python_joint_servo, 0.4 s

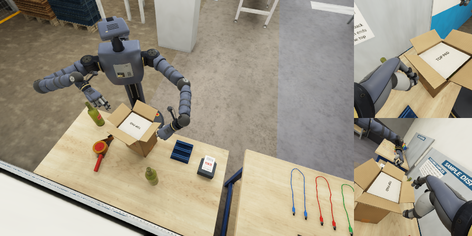R joints 82 64 -56 139 72 -62 40, 434 -118 472, 29 24 -93, 72 59 37, 76, tips 15 1 124, 24 92 125, 7 92 125, -10 40 66, -21 40 59. L joints 81 37 -71 54 121 -85 -32, 610 197 351, -42 -27 -87, -53 85 0, 0, tips 14 -41 124, 24 -48 125, 6 -51 125, -10 -41 61, -21 -40 55. Torso joints 715. Base. Camera 1144 207 1320, -54 11 -84, 17 98 1
right.servo_j([1.429, 1.122, -0.982, 2.426, 1.263, -1.085, 0.704])
right.gripper.move(0.076)
right.move_thumb(0.015, 0.001, 0.124)
right.move_index(0.024, 0.092, 0.125)
right.move_middle(0.007, 0.092, 0.125)
right.move_ring(-0.010, 0.040, 0.066)
right.move_little(-0.021, 0.040, 0.059)
left.servo_j([1.418, 0.638, -1.234, 0.937, 2.107, -1.482, -0.553])
left.gripper.move(0.000)
left.move_thumb(0.014, -0.041, 0.124)
left.move_index(0.024, -0.048, 0.125)
left.move_middle(0.006, -0.051, 0.125)
left.move_ring(-0.010, -0.041, 0.061)
left.move_little(-0.021, -0.040, 0.055)
torso.move(0.715)
base.move(0.000, 0.000, 0.000)

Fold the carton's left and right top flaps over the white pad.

right.servo_j([1.435, 1.037, -1.001, 2.392, 1.242, -1.094, 0.697])
right.move_thumb(0.015, 0.002, 0.124)
right.move_ring(-0.010, 0.040, 0.065)
right.move_little(-0.022, 0.040, 0.058)
left.servo_j([1.413, 0.739, -1.253, 1.012, 2.136, -1.457, -0.538])
left.move_thumb(0.014, -0.045, 0.123)
left.move_index(0.024, -0.050, 0.125)
left.move_middle(0.006, -0.050, 0.125)
left.move_ring(-0.010, -0.041, 0.060)
base.move(0.000, 0.000, -0.038)
